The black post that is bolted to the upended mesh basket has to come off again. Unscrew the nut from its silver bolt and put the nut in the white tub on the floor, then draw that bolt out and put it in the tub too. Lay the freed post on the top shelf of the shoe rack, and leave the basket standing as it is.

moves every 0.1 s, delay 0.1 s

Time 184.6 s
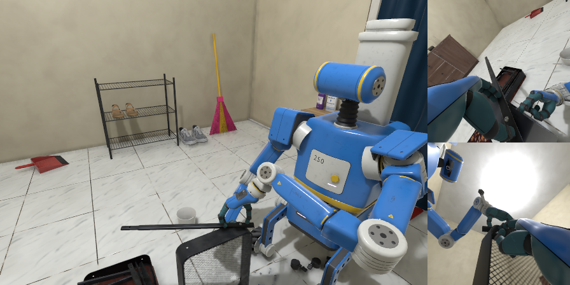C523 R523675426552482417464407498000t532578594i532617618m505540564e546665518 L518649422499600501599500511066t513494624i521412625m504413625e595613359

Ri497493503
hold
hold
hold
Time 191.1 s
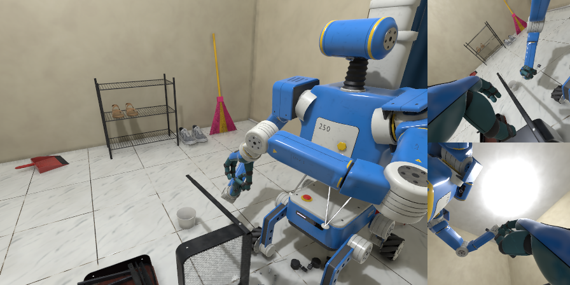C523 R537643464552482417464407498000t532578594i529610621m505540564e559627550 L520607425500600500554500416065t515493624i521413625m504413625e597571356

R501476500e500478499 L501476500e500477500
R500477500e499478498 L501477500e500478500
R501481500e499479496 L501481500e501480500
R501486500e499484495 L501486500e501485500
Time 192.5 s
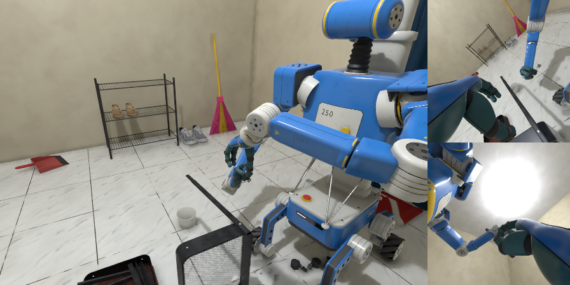C523 R537632464552482417464407498000t532566608i527610622m505538576e559614549 L520596425500600500554500416065t515493624i521413625m504413625e597558356

Rt485429517i494495502m499559549
Rt487445502m499554526
Rt492468495m500532506
Rt496485496m500518500
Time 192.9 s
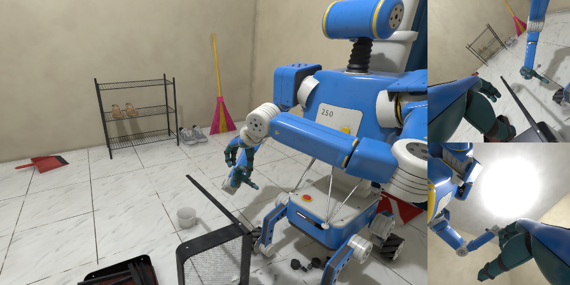C523 R537632464552482417464407498092t517494625i521605624m504596626e559614549 L520596425500600500554500416065t515493624i521413625m504413625e597558356

hold
hold
R490497484504506500500t500513501i500491501m500489500 L496506496500493500500t500507500i500493500m500493500
R480496469508512500500t500516501i500488501m500488500 L492513493501486500500
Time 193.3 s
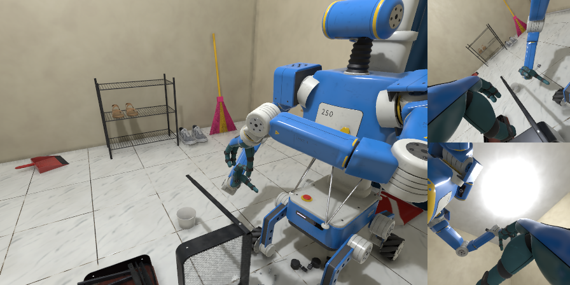C523 R537632464552482417464407498096t515488623i521605624m504606625e559614549 L520596425500600500555500416066t515493624i521413625m504413625e597558356

R474495460511516500500t500515501i500487501m500489500 L489519491501481500500
R473496462512517500500t500512500i500489500m500489500 L489519491500481501500t500503500
R472497464513517500500t500512500i500489500m500488500 L489519491499480501500m500499500
R471497467513517499500t500506500i500490500m500488500 L489518491500481501500
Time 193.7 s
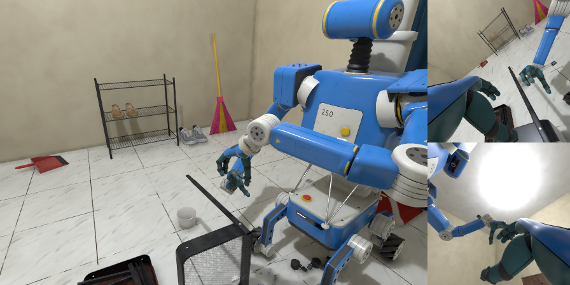C523 R527631449534494406463407492068t515506624i521589626m504590626e559614547 L516604422500600500573500432079t515500624i521406625m504406625e598561355

R471497469513517499500t500505500i500497500m500495500 L489518491500481500500
R471498471513516499500t500503500i500496500m500496500 L489519491500480500500e498505503
R471499474514516499500i500498500m500499500 L489519491500480500500
R471499477514516498500t500510499i500492499m500496499 L489518491500481501500
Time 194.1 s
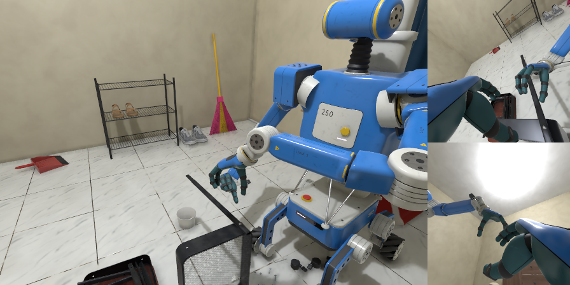C523 R514632437514511402460410484053t515513624i521582626m504581626e559615546 L511612418500600500589500454080t515501624i521406625m504406625e598564356

R472499481515515498500t500503500i500498500m500498500 L489519491500481501500
R473499483515514498500t500499500m500499500 L489519491500481501500
R474500486515514497500 L489519491500480500500
R476501488515514497500 L489518492500481500500
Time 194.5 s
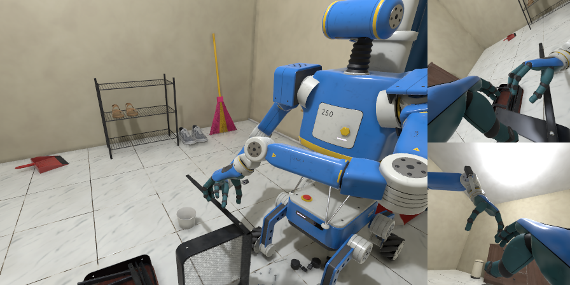C523 R503633430496530405453415476047t515517624i521579626m504579625e559616545 L506620415500600501598500478080t515501624i521406625m504406625e597568358

R478501492516513497500 L489518491499481500500
R479501495517512496500 L489519491499481500500
R481502498517511496500 L489519491500480501500
R484502501517511496500 L489518491500481501500
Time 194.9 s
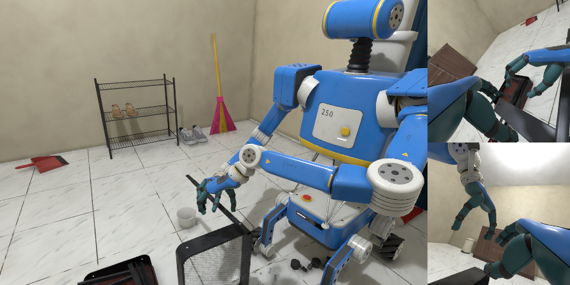C523 R493635427483550415444424467049t515515624i521579626m504579625e560617543 L502627411500600500600500504080t515501624i521406625m504406625e595573363

R487502503517510495500 L489518491500481501500
R489501506517509494500 L489518492499481500500
R491502509517508494500 L489520492499482500500
R494502511518508494500 L490523492500483500500e491510519
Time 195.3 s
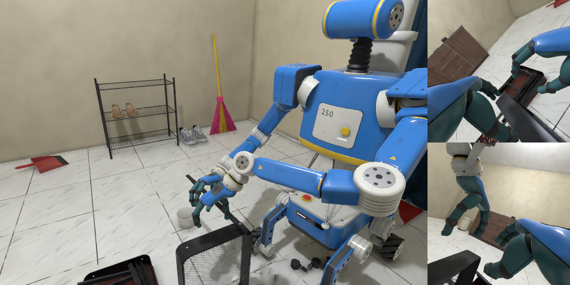C523 R488637429477569431434437458049t515515624i521579626m504579625e558616543 L497635408500600500595500530080t515501624i521406625m504406625e592579369

R498501513518507494500 L492528493500486501500e493511518
R500500515518506493500 L494531495500489501500
R503500518518506493500 L498526498
R506500520518505492500 L500516499500498500500
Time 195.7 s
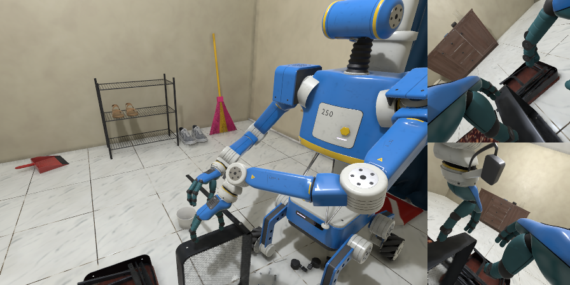C523 R487639435479585452425454452049t515515624i521579626m504579625e553613545 L494647405500600501589500546080t515501624i521406625m504406625e589583376

R510499522519504492500e481484509 L501509499
R512498523518503491500e480482509 L500506501
R515496525518503491500 L500506501
R517496526518502490500 L501505500
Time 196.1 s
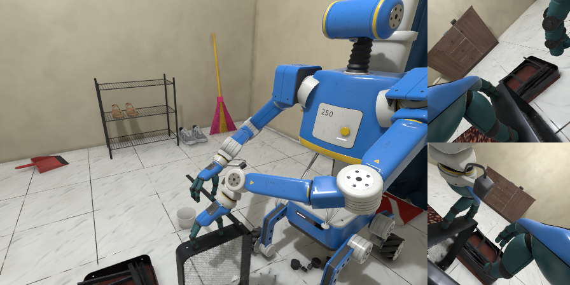C523 R491639445487596475419475448049t515515624i521579626m504579625e547608548 L494651405500600501588500547080t515501624i521406625m504406625e589585378

R517495524516501491500 L502505499
R515495521513501492500 L502506500
R512496516510500494500 Lm501498501
R509497512508500496500 L502506500
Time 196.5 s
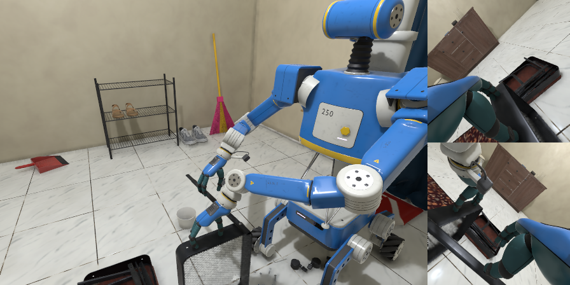C523 R497638455497600494416494446049t515515624i521579626m504579625e542602551 L494651405499600500588501547080t515501624i521406625m504407624e589586379

R505498506
Lt500499500
R500499500500500499500 Lm501497501
Lm501497502
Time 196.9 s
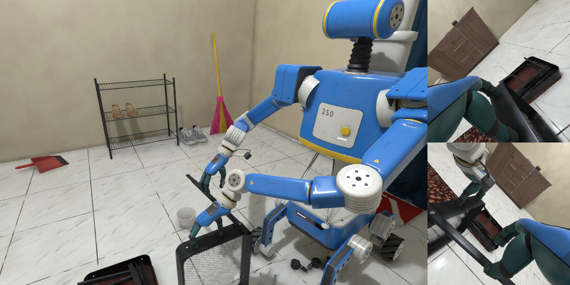C523 R499638457499600500416499446049t515515624i521579626m504579625e541601552 L494651405499600500588501547080t515501624i521406625m504407625e589586379

hold
Lm501497502
Lm500496501
hold
R500500499
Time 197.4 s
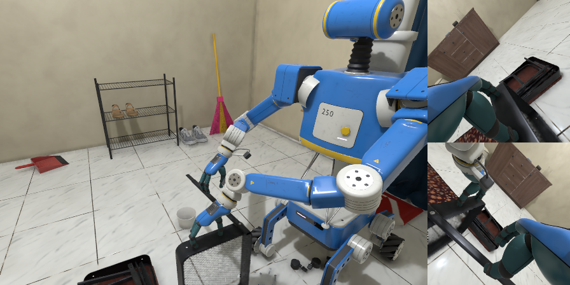C523 R499638457500600500416500446049t515515624i521579626m504579625e540600552 L494651405499600500588501547080t515501624i521406625m504407625e589586379

hold
Lt501499500m501496501
R500499499 Lm501495501
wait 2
R499511499t500505500i500495500m500495500
R498523499500499500500
R499530499i500494500m500495500 Lm500495501
R500528500t499500500i500499500m500499500
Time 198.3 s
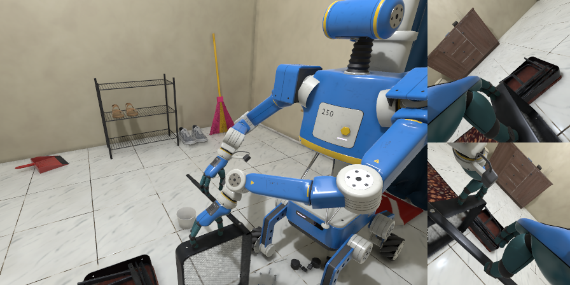C523 R499642457500600499416500445043t515518624i521576626m504576625e542602551 L494651405498600500588502547080t515501624i521406625m504406625e589586379

R500523500t500505499i500495499m500498499 Lm500494501
R500517500t500502500i500499500m500498500
R500510500t500505499i500495499
R500506500t500499500i500501500m500501500
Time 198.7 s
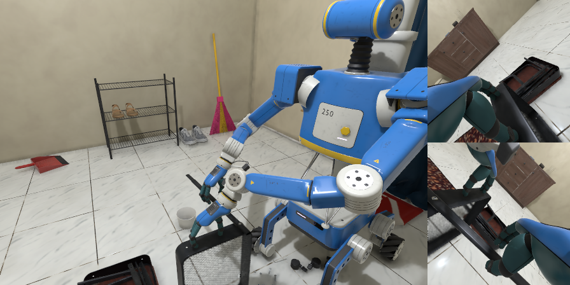C523 R499651457500600499417500445036t515521624i521571625m504573625e545604551 L494651405498600500588502547080t515501624i521406625m504406625e589586379

Rt500500501m499500500
Rt500499501 Lt501499501
Rm500499500
hold
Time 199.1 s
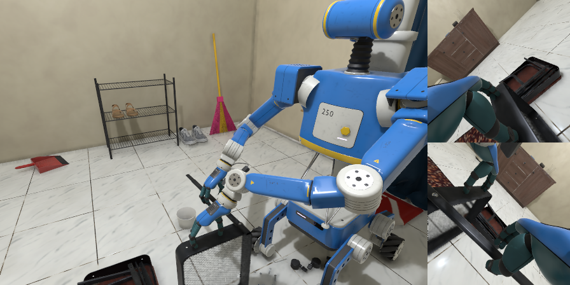C523 R499653457500600499416500445036t515521625i521572625m504573625e545605550 L494651405498600500588502547080t515501624i521406625m504405625e589586379

hold
R493500494500494500500t500504499i500499500 L502507499m500496500
R486500488500487500500t500509498i500496499m500498499 Lt500499500i500502500m500499500
R481500484501484500500t500504499i500499500m500499500 Lt500495501i500505501m500502500
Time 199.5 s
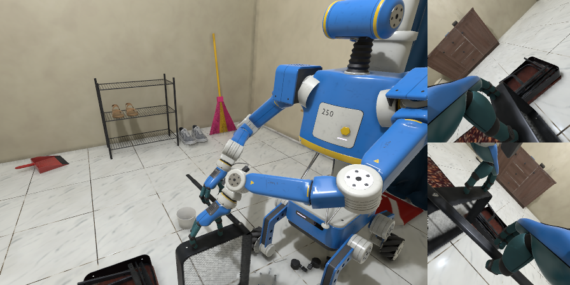C523 R498653456500600499418500443035t515522625i521572625m504572625e544605550 L494651405499600500588501547081t515501625i521406625m504404626e589586379

R481499484500484500500t501509498i500496499m500497499 Lt500492501i500506501m500504500
R482498483500483500500t501512497i500492498m500496499
R483499482500483500500t501513497m500496499 Li500502500
R485499480500483500500t500508498i500495499m500497499
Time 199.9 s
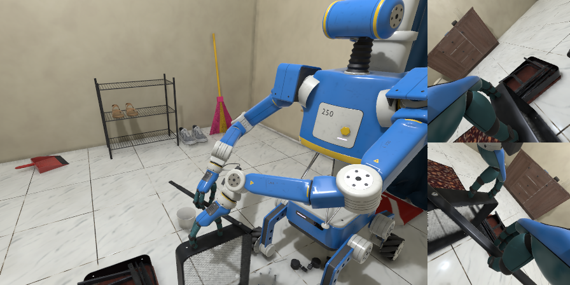C523 R491653450500600500432500426022t516531623i521567624m504569624e535600547 L493651405499600500588501547078t515500625i521410626m504404625e589586379

R486499479500484500500t499489503i500504502m500501502
R487499479499484500500t499487503i500505502 Lt501494500
R488499478499483500500t499486503i500505502 Lt501496500i500501500
R490499478500483500500t500494501i500502500m500501500 Li500499500m500502500
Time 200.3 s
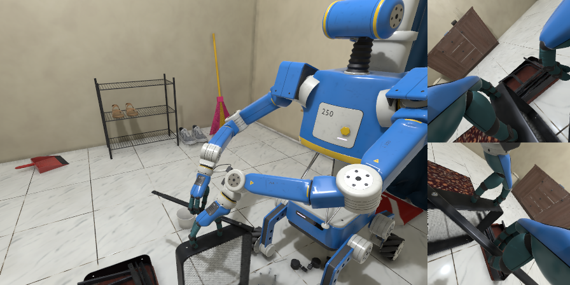C523 R485653442500600500451500413027t515527624i521568625m504569625e527596540 L493651405499600501588500547076t514499625i521410626m504405625e589586379

R491499477500483500500i500499500 Lt501498500
R492499477500484500500t501502499 Li500498500
R493499476500484500500i500499500 Lt501499500i500497500m500501501
R495499475500483500500t500503499 Lt501500500
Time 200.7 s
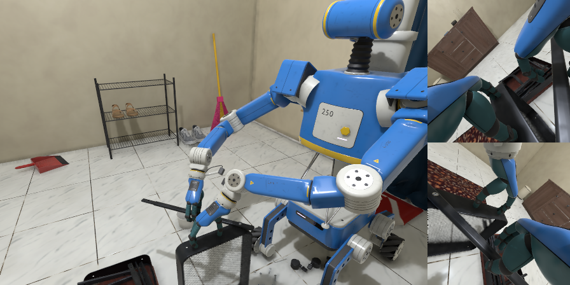C523 R481653434500600500471500404034t515520625i521569626m504569625e521593531 L493651405499600501588500547076t514499625i521410626m504406625e589586379

R496499477500484500500t500503500
R498499488500492500500t500503500
R500499499500499500500t500503500 Lt501500500i500499500m500500501
R501499503500502500500
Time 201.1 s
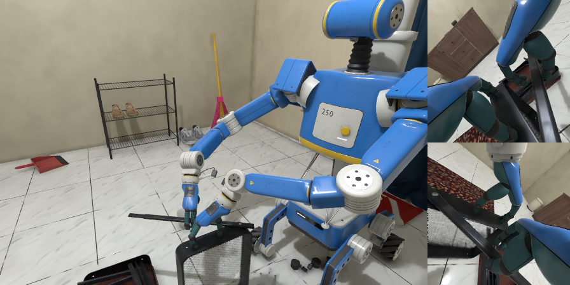C523 R480653426500600500490500400031t515523625i521569626m504570625e518592521 L493651405499600500589501547077t515499625i521407626m504407625e589586379

hold
hold
Lt501501500
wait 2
Rt500505500i500494500m500494500
Rm500490500
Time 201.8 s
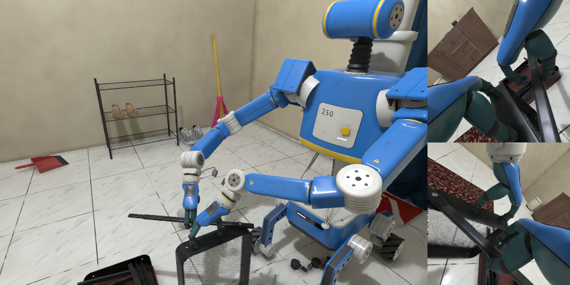C523 R480653426500600500488500401030t515525625i521569626m504570625e518592522 L493651405499600500588501547078t515499624i521407626m504407625e589586379

Rt500505500i500494500m500495500
R500500500t500499500i500494500m500494500
Rt500504499i500497499m500500499
Rt501510497i500495498m500498499
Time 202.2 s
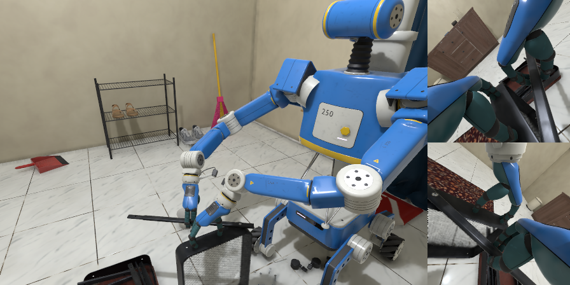C523 R480653426500600500488500401019t515528625i521562626m504562626e518592522 L493651405499600500588501547078t515499624i521407626m504407625e589586379

Rt501517495i500493497m500498498
Rm500496498
Ri499491497m500495498
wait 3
R501499502500502500500
R503498512500509500500
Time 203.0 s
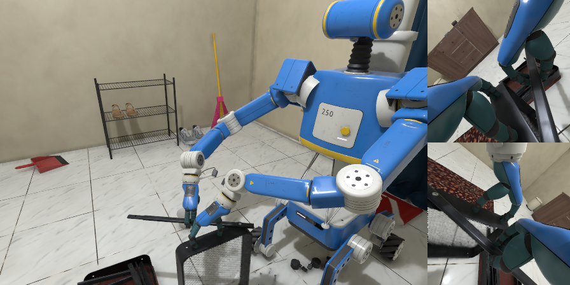C523 R480653426500600500488500401016t515531624i521561625m504562625e518592522 L493651405499600500588501547078t515499624i521407626m504407625e589586379

R505498523500516500500
R508499529500520500500
R510499530500521500500
R512499529500522500500
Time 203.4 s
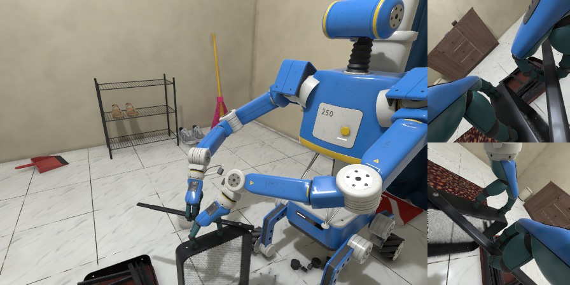C523 R482653435500600500468500405016t515531624i521561625m504562625e521593531 L493651405499600500588501547078t515500624i521407626m504407625e589586379

R514499528500522500500
R517500527500522500500
R518500526500522500500
R520499524500521500500e523510520
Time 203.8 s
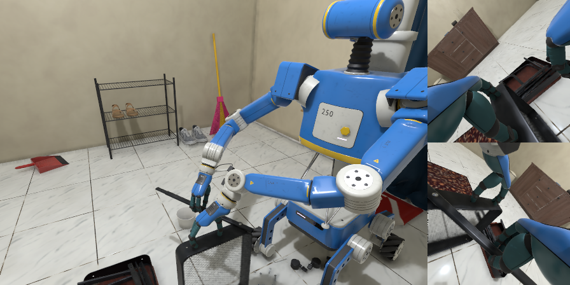C523 R488653446500600499442499419015t515531624i521561625m504562625e529595543 L493651405499600500588501547078t515500624i521407626m504407625e589586379

R522499523501521500500
R524499521501522499500
R525499519500522499500
R527499517500522500500
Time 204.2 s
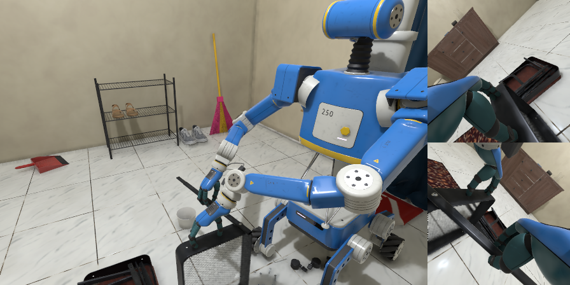C523 R496653455500600499421500439015t515531624i521561625m504562625e538600550 L493651405499600500588501547078t515500624i521407626m504407625e589586379

R528500515501521500500
R529500513501521500500
R528500511501520500500
R519499507500514500500
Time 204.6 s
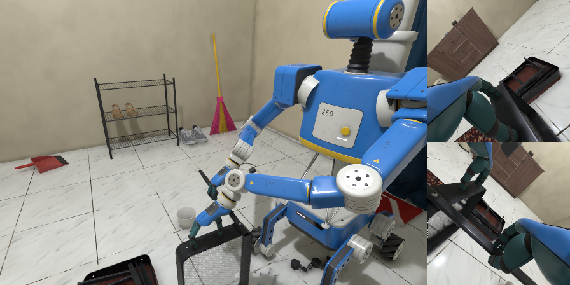C523 R507653461500600499407500464015t515531624i521561625m504562625e550607552 L493651405499600500588501547078t515500624i521407626m504407625e589586379

R509499502
hold
hold
hold
Rt501510498i500493498m500496499
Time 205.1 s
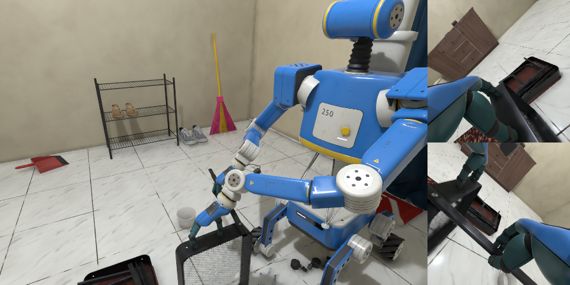C523 R510653462500600499404500472015t515531624i521561625m504562625e555610551 L493651405499600500588501547078t515499624i521407626m504407625e589586379

Rt500503499i500498499m500499499
R500500500t500499500i500501500m500501500
Rt500497500i500503500m500503500
Rt500496500i500505500m500505500
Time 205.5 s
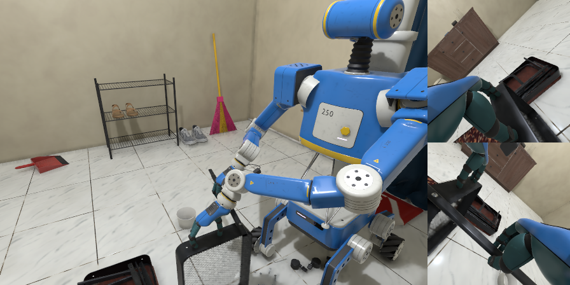C523 R510653462500600499404500472018t515529624i521562625m504563625e555610551 L493651405499600500588501547078t515499624i521407626m504407625e589586379

hold
Ri500504500m500504500
Ri500503500m500503500
R498499499500498500500t500499500
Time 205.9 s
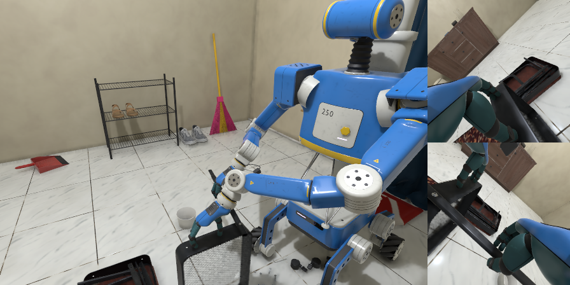C523 R510653462500600499404500472027t515526624i521568625m504568625e555610551 L493651405499600500588501547078t515499624i521407626m504407625e589586379

R488499495500492500500
R477499491501484500500
R471499487500479500500e469480502
R471499485500477500500
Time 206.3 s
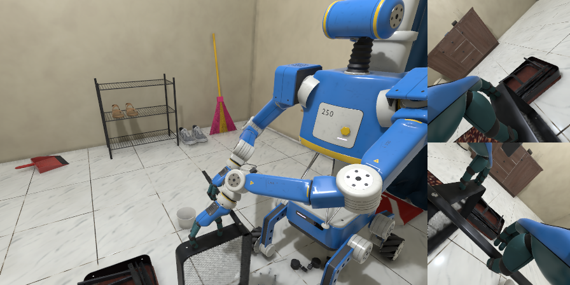C523 R505653460500600500409500459029t515524624i521569625m504569625e551608551 L493651405499600500588501547078t515499624i521407626m504407625e589586379

R473499483500478500500
R474499481500478500500
R475499478500478500500
R476499476499477500500t501500500
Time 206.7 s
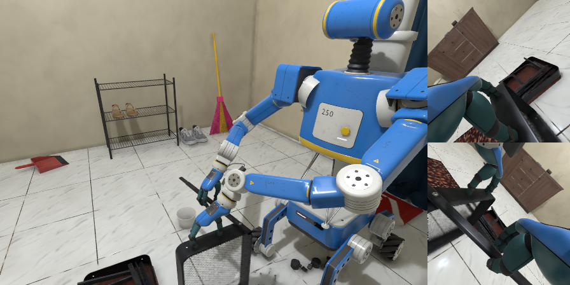C523 R494653453500600500425500434029t515524624i521569625m504569625e539601550 L493651405499600500588501547078t515500624i521407626m504407625e589586379

R478499475499477500500
R480499474499478500500
R482498472500478500500
R484498471500478500500
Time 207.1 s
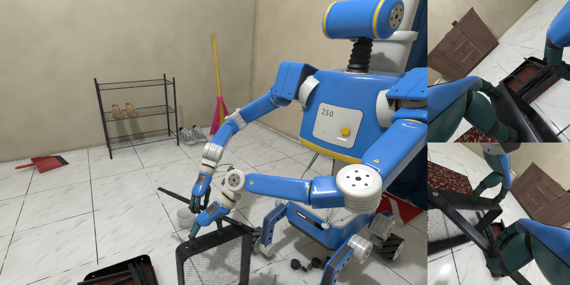C523 R486653444500600500448500415030t516524624i521569625m504569625e528595543 L493651405499600500588501547078t515500624i521407626m504407625e589586379

R487499469500478500500
R490499469500478500500
R492499468500477500500
R494499470500479500500t499501501
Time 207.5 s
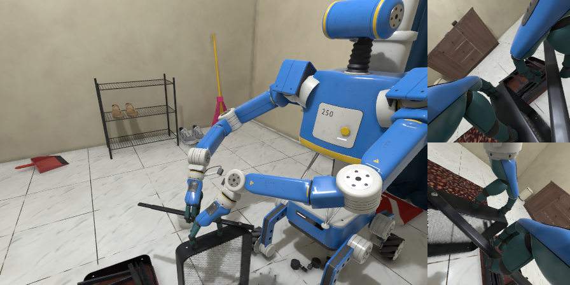C523 R481653432500600500475500403030t516524624i521569625m504569625e519591531 L493651405499600500588501547078t515500624i521407626m504407625e589586379

hold
R500499496500498500500
R501500504t500501500
Rt500500499
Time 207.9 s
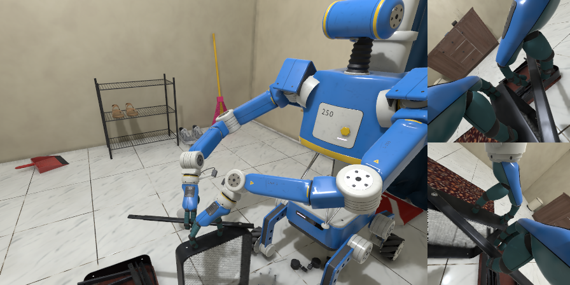C523 R480653426500600500488500401029t515525625i521569625m504569625e517590522 L493651405499600500588501547078t515500624i521407626m504407625e589586379

hold
R500499500
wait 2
Rt500506500i500496500m500495500
Rt500501500i500499500m500501500
